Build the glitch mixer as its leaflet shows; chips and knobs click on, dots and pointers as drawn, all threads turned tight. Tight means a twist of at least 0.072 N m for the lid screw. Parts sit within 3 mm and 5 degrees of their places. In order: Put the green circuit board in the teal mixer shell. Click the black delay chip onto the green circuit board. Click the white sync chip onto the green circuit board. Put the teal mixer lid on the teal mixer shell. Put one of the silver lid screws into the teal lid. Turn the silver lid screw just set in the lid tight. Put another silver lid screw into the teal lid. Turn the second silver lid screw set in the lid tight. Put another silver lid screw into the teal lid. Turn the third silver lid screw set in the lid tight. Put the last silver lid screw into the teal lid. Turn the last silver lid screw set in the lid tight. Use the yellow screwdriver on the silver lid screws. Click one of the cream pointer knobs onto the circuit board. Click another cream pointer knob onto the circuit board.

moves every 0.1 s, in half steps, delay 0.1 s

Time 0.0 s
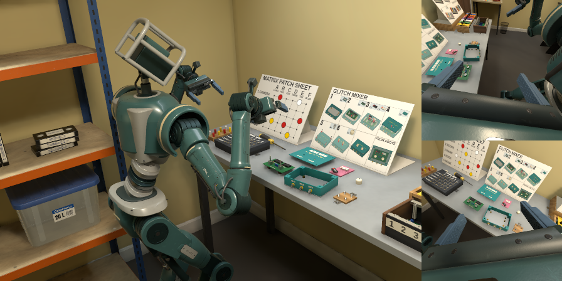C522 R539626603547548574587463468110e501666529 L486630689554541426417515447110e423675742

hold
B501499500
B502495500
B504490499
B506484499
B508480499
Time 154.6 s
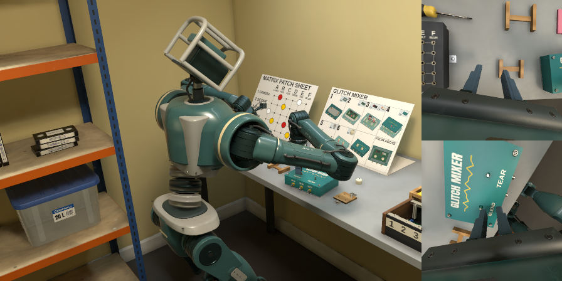C522 R571695624500600500469500405019e587655553 L542684686543588518538500408040e462628725

R580500443501428498500
R581500441501426498500
R580502443501428498500
R580504443499428497500
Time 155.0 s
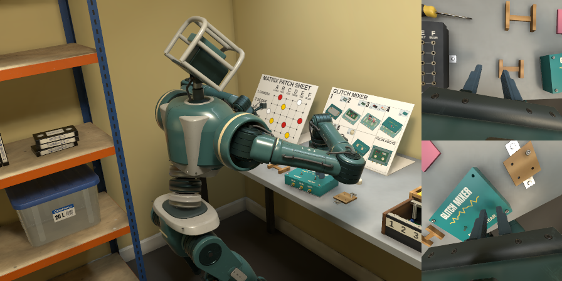C522 R588695611499600500524500403019e587650537 L542684686543588518538500408040e462628725

R576508445499426497500
R569520451501426498500
R559530457501428498500
R541530470501428498500
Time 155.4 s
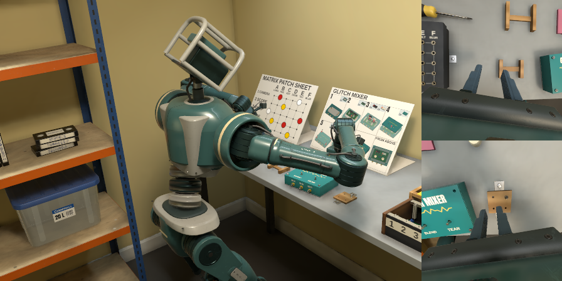C522 R605697599499600500571500430019e586647527 L542684686543588518538500408040e462628725

R522524484501432498500
R511514492499458497500
hold
hold
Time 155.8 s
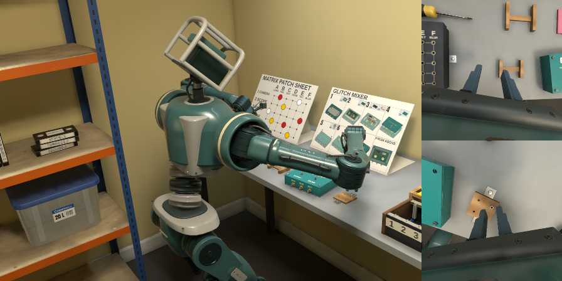C522 R611702594500600499595500468019e585647525 L542684686543588518538500408040e462628726

hold
R499506502502500501500
R498514504
R497520501
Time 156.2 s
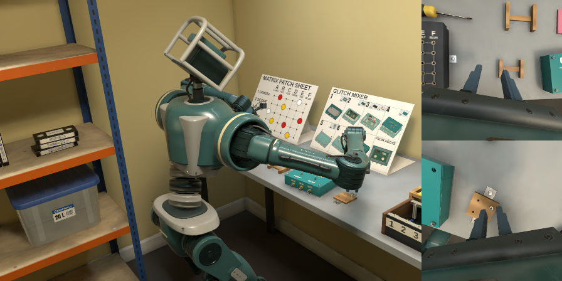C522 R611703594500600500595500469019e585647525 L542684686543588518538500408040e462628726

R497524501
R499520502
R499512502
R500504500
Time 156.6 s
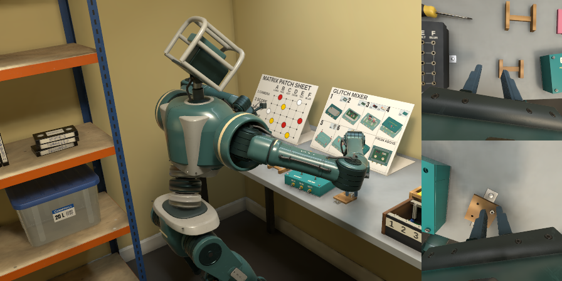C522 R611708594499600500595500469019e584649525 L542684686543588518538500408040e462628726

hold
R500500500501500498481
hold
hold
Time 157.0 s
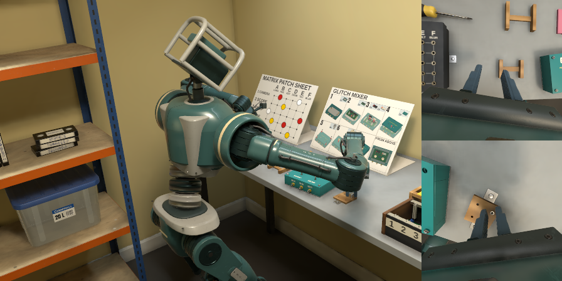C522 R611708594500600500595500469012e584649525 L542684686543588518538500408040e462628726

hold
hold
hold
R501490498
R500478500500492500500
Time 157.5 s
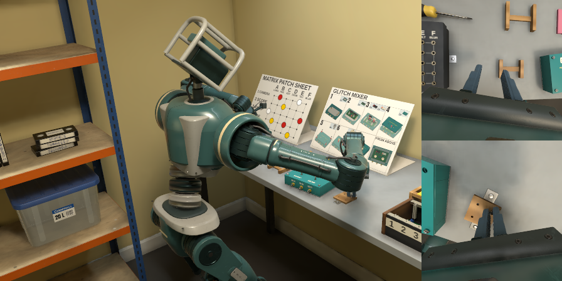C522 R611708594500600500595500469008e584649525 L542684686543588518538500408040e462628726

R499472506500450500500
R498466512501408498500e509478509
R492454528501388498500
R486446543501386498500
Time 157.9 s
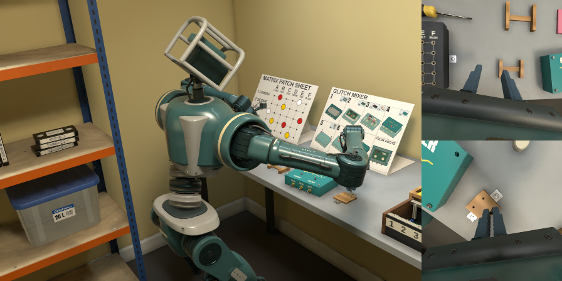C522 R610701596500600501599500516008e585646525 L542684686543588518538500408040e462628725

R479456561500386500500
R475474573500384500500
R474496575501386498500
R477510569502386496500
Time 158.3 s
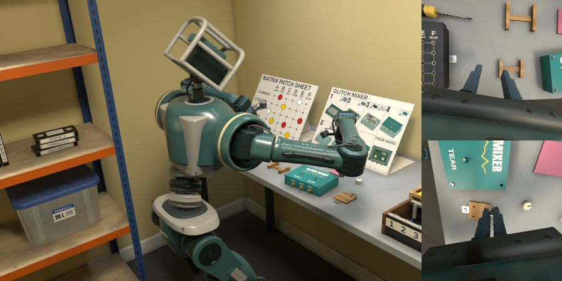C522 R606693610499600500550501586008e589643536 L542684686543588518538500408040e462628725

R485516551502384496500
R491516529501384498500
R496510512501386498500
R498502504501392498500
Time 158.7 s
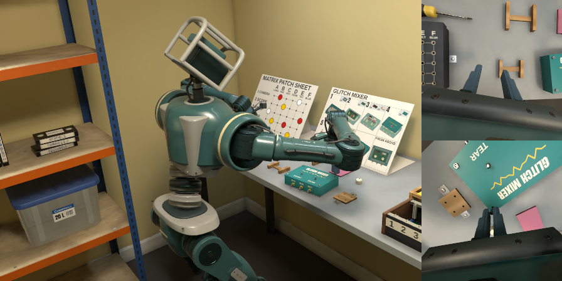C522 R603696620500600499465500594008e590644547 L542684686543588518538500408040e462628725

R500500500501434498500
R500500500500478500500
hold
hold
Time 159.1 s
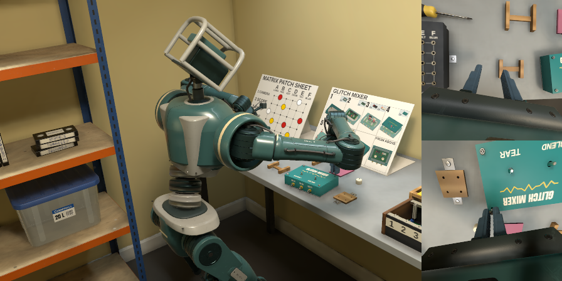C522 R603696620500600499431501572008e590643547 L542684686543588518538500408040e462628726

R500502500
R498504499502500501500
R498506499
R498508499
hold
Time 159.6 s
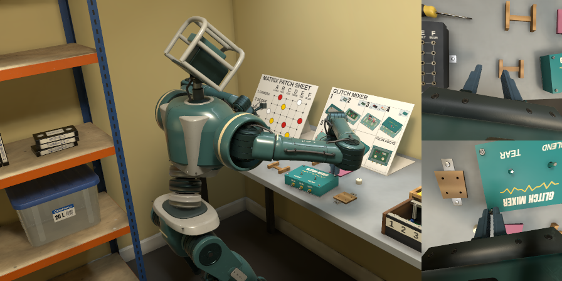C522 R603697620500600500431500572008e590643547 L542684686543588518538500408040e462628725

R500504500
hold
R500502500
hold
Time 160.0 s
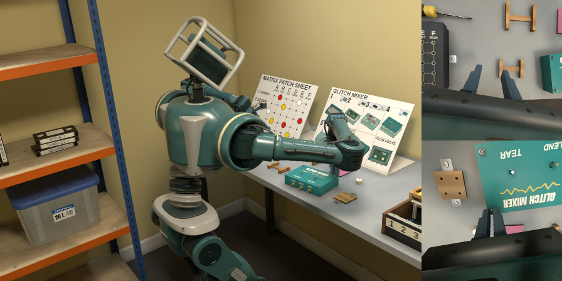C522 R603698620500600500431500572008e590644547 L542684686543588518538500408040e462628725

hold
R500504500
R500506500
R499508502
R499508502
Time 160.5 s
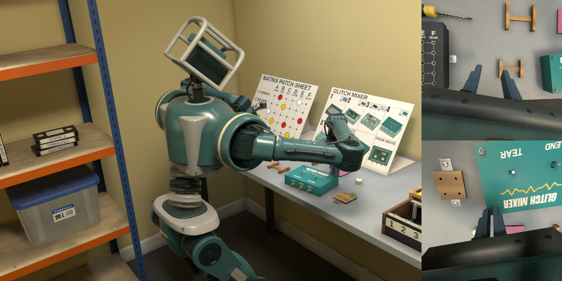C522 R603699620500600500431500572008e590644547 L542684686543588518538500408040e462628725

hold
hold
R500502500500546500500
R502502501499592502500
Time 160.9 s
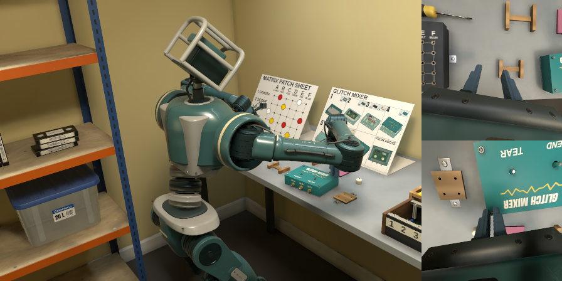C522 R603699620500600500434500575008e590645547 L542684686543588518538500408040e462628725

R502502501501608503500
R502502501501610503500
R502502501499610502500
R503502499499610502500
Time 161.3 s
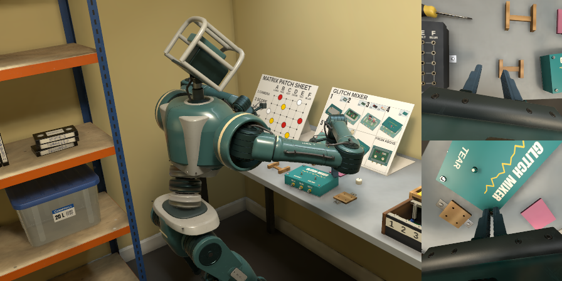C522 R603699620500600500510500600008e590646547 L542684686543588518538500408040e462628726

R503502499499612502500
R503502499499610502500
R501502498499610502500
R501502498499610502500
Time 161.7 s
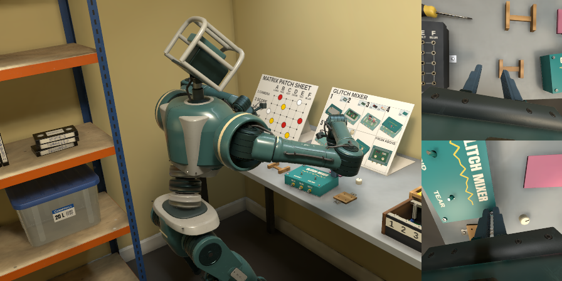C522 R603699620500600501581500559008e589648547 L542684686543588518538500408040e462628726

R501502498499610502500
R501502498498610504500
R501502498498608504500e499502502
R501502498496608503500
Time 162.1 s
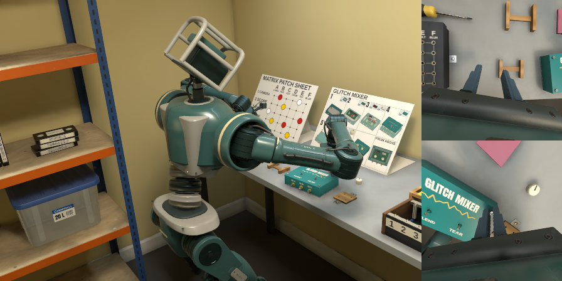C522 R603699620500600501598500479008e589651547 L542684686543588518538500408040e462628725

R501502498498610504500
R501502498499610502500
R501502498499610502500
R500502500499610502500
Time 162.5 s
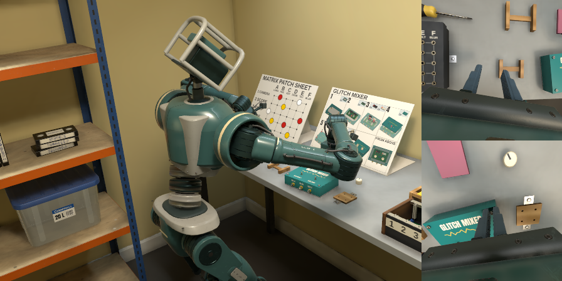C522 R603700620500600500550500414008e588652547 L542684686543588518538500408040e462628726

R500502500498610504500
R500502500498608504500
R500500500499608502500
R500500500499608502500
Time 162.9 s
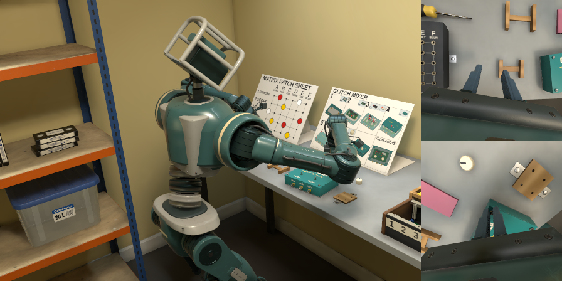C522 R603700620500600500469500405008e587655548 L542684686543588518538500408040e462628725

R500500500498608504500
R500500500498610504500
R502500501499610502500
R502500501499594502510
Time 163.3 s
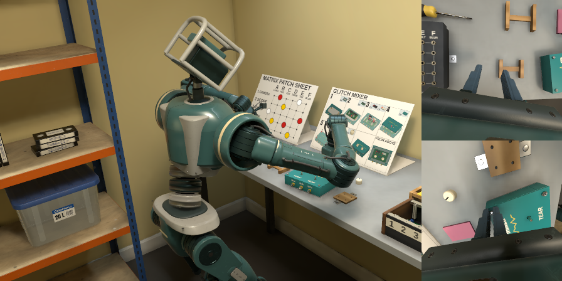C522 R603700620500600500409500459008e586658549 L542684686543588518538500408040e462628726

R500500500500512500507
R499500502501428498500
R499500502501390498500
R500500500501384498500
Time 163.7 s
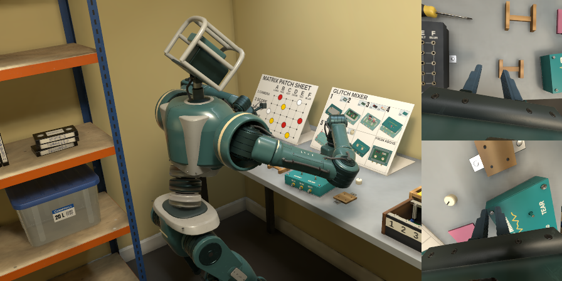C522 R603700620500600500413500451015e586658549 L542684686543588518538500408040e462628725

R500500500501382498500
R498500499501382498500
R500500500501384498500
R500500500502384496500
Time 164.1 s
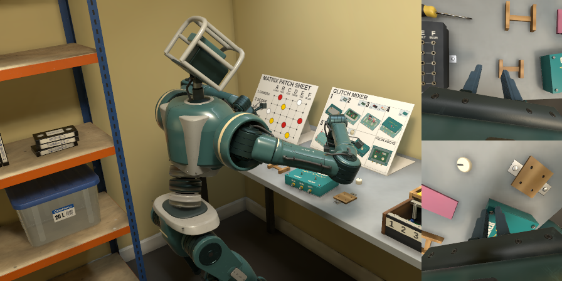C522 R603700620500600499484499401015e587655548 L542684686543588518538500408040e462628726

R500500500502384496500
R500500500501384498500
R500500500501382498500
R500500500501382498500
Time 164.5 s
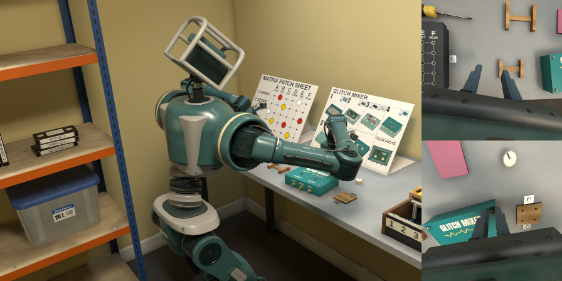C522 R603700620500600500567500426015e588652548 L542684686543588518538500408040e462628726

R500500500501384498500
R500500500501384498500
R500500500501382498500
R500500500501384498500
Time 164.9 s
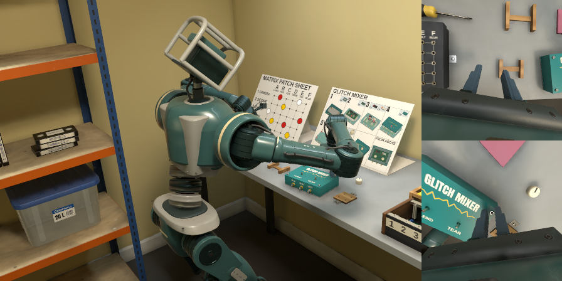C522 R603700620500600500600500506015e589649547 L542684686543588518538500408040e462628726

R500498500501384498500
R500500500501384498500
R500500500501384498500
R500500500501384498500
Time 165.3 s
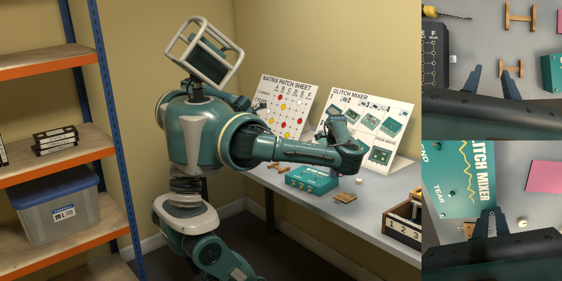C522 R603700620500600500558500581015e589647547 L542684686543588518538500408040e462628726

R500500500501382498500
R500500500501382498500
R500500500501384498500
R500500500501384498500
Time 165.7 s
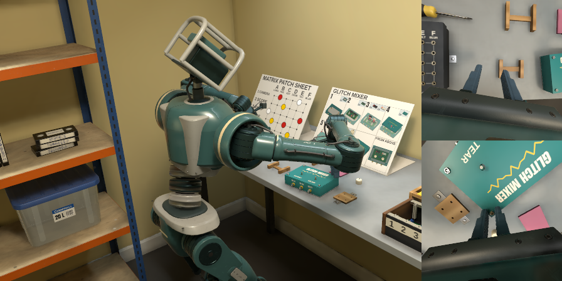C522 R603700620500600500473500596015e590645547 L542684686543588518538500408040e462628726

R500500500501382498500
R500500500501400498485
R500500500500482500500
R500500500499570502500
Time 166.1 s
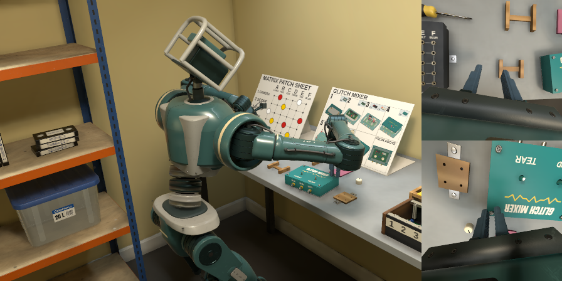C522 R603700620500600500415500553009e590644547 L542684686543588518538500408040e462628726

R500500500499610502500
R500500500499618502500
R500500500499618502500
R500500500499616502500
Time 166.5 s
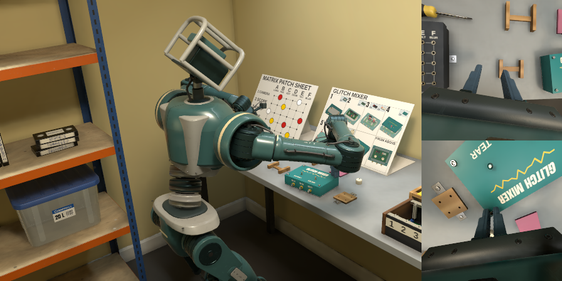C522 R603700620500600500480500598008e590645547 L542684686543588518538500408040e462628726

R500500500499616502500
R500500500499616502500
R500500500498616504500
R501500498498616504500
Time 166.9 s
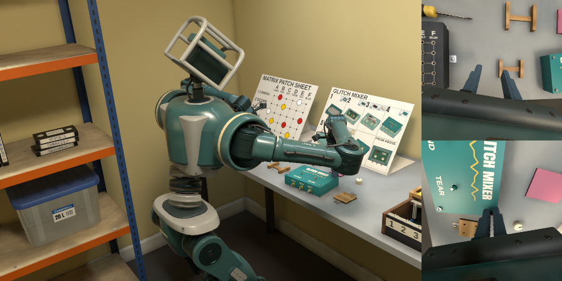C522 R603700620501600500563500577008e589647547 L542684686543588518538500408040e462628726

R501500498499616502500
R501500498499618502500
R500500500499618502500
R500500500499616502500
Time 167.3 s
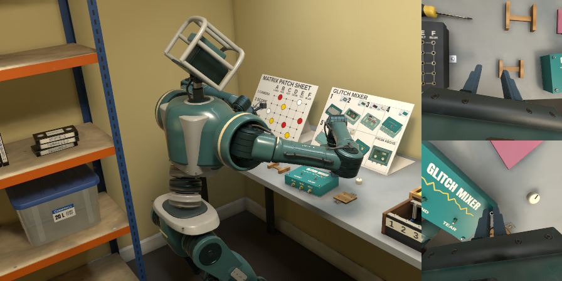C522 R603700620500600500600500499008e589650547 L542684686543588518538500408040e462628726

R500500500499616502500
R500500500498616504500
R498500499498618504500
R498500499499616502500
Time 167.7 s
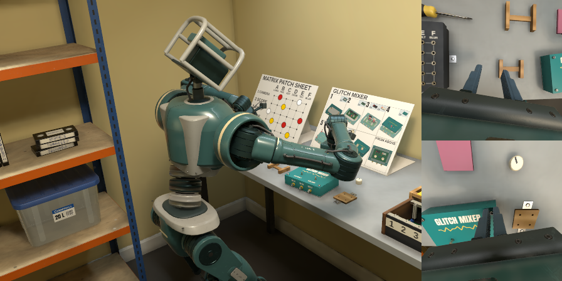C522 R603700620500600500562500421008e588652548 L542684686543588518538500408040e462628726

R500500500499616502500e499506502
R499500502499616502500
R499500502499618502500
R500500500501616503500
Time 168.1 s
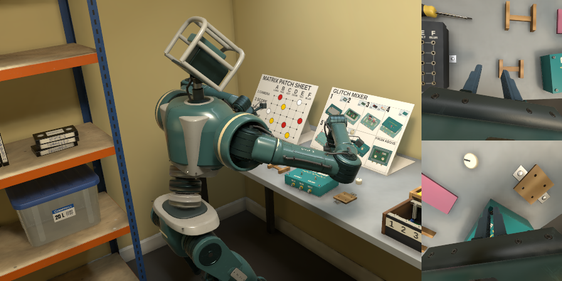C522 R603700620500600499478500403008e588654548 L542684686543588518538500408040e462628725

R500498500501616503500
R500498500498618504500
R500498500498618504500
R500498500499608502500
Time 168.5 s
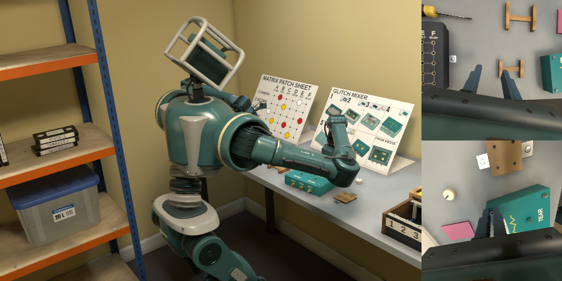C522 R603700620500600500410499457008e586658549 L542684686543588518538500408040e462628726

R500498500500566500500
R500498500500524500500
hold
hold
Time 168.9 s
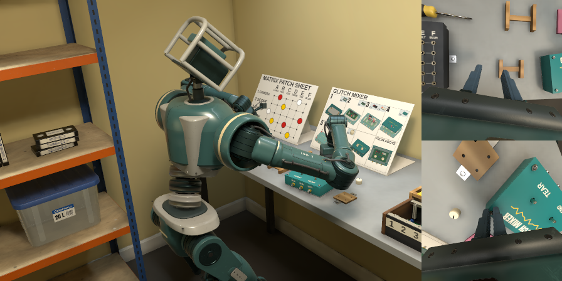C522 R603700620500600500400500497008e586660549 L542684686543588518538500408040e462628726

hold
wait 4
R500496500500450500510
R500496500501400498507
R500498500501384498500
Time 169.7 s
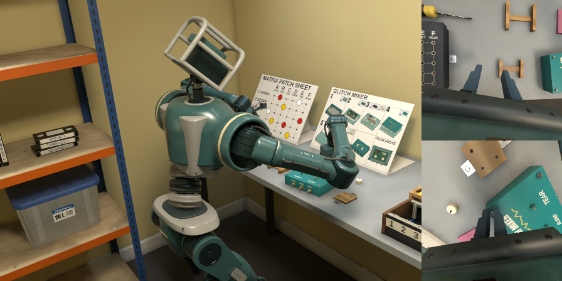C522 R603699620500600500404500471014e586659549 L542684686543588518538500408040e462628725

R500502500501384498500
R500502500501384498500
R500500500501382498500
R500500500501382498500
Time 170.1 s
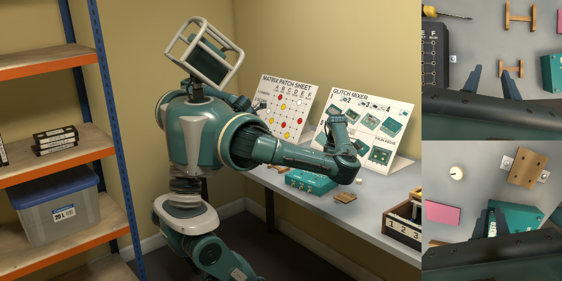C522 R603700620500600500463499407015e587655548 L542684686543588518538500408040e462628725

R500500500501384498500
R498500499502384496500
R498500499502384496500
R500498500501384498500
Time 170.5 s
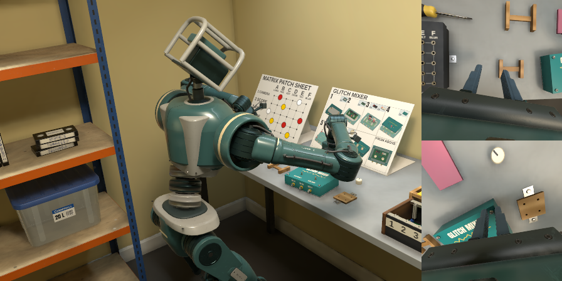C522 R603700620501600500549499413015e588652548 L542684686543588518538500408040e462628725

R500500500501384498500
R502500501501384498500
R500500500501382498500
R500500500501382498500
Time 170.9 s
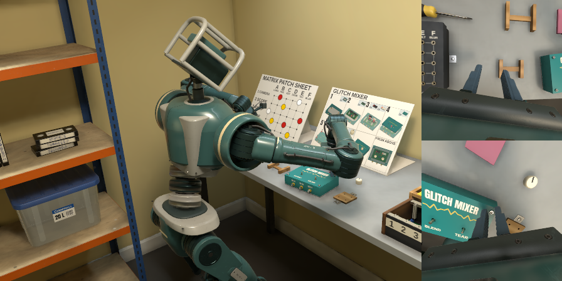C522 R603699620501600500599499484015e589650547 L542684686543588518538500408040e462628725

R500500500501384498500
R500500500501384498500
R500500500501384498500
R500500500501384498500
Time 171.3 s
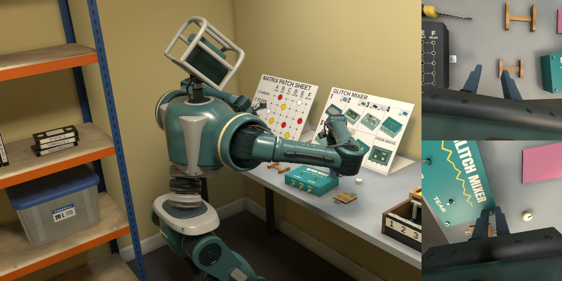C522 R603700620500600500574500567015e589648547 L542684686543588518538500408040e462628725

R500500500501384498500
R500500500501384498500
R500500500501384498500
R500500500501382498500
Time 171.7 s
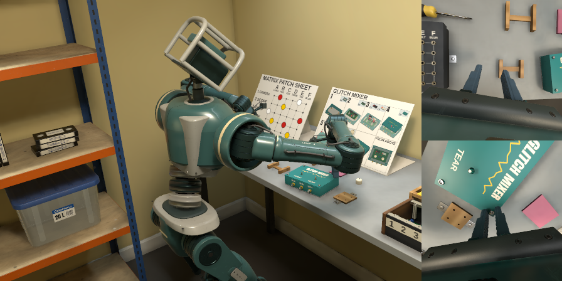C522 R603699620500600500495500600015e590646547 L542684686543588518538500408040e462628725

R500500500501382498500
R500500500501384498500
R500500500501400498485
R500500500500482500500
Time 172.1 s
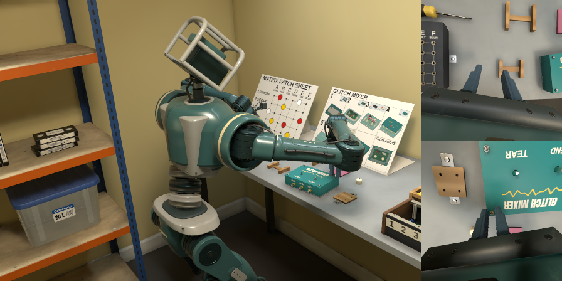C522 R603699620500600500420500560015e590644547 L542684686543588518538500408040e462628725

R500500500499570502500
R500500500499610502500
R500500500499616502500
R500500500499616502500
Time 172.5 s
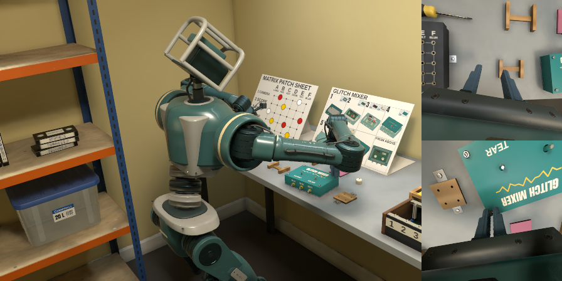C522 R603699620500600501458500591007e590645547 L542684686543588518538500408040e462628726

R500500500499616502500
R500500500499616502500
R500500500499616502500
R500500500498616504500
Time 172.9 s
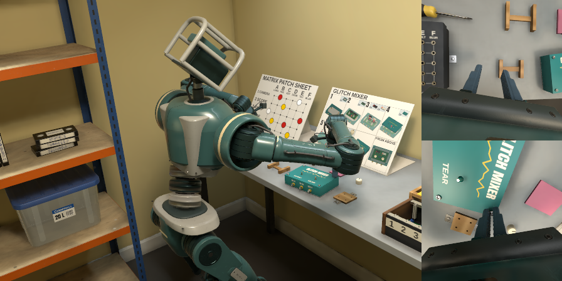C522 R603700620501600500544499590007e590647547 L542684686543588518538500408040e462628726

R500500500498618504500
R500500500499618502500
R501500498499616502500
R501500498499614502500
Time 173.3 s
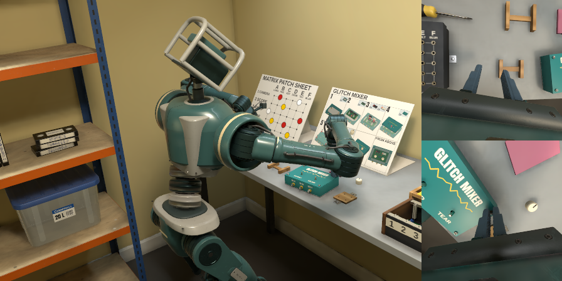C522 R603700620500600500598500522007e589649547 L542684686543588518538500408040e462628725

R500500500499616502500
R500500500499618502500
R500500500498616504500e499504502
R500500500498616504500
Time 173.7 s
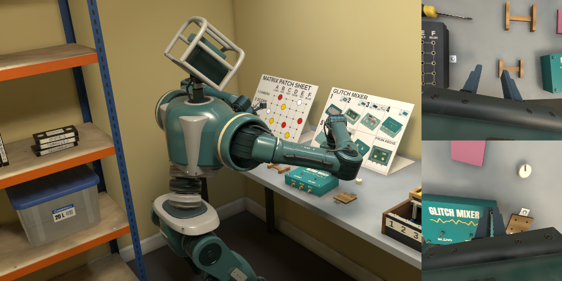C522 R603700620501600500578499438007e588651547 L542684686543588518538500408040e462628725

R498500499499616502500
R498500499501616503500
R500498500501616503500
R499498502499618502500
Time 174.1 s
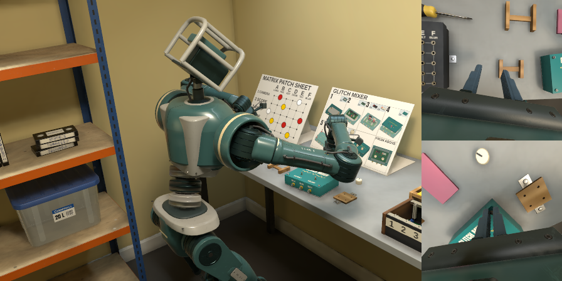C522 R603700620500600500501500400007e588653548 L542684686543588518538500408040e462628726

R499498502498616504500
R500498500498616504500
R500498500499616502500
R500498500499616502500
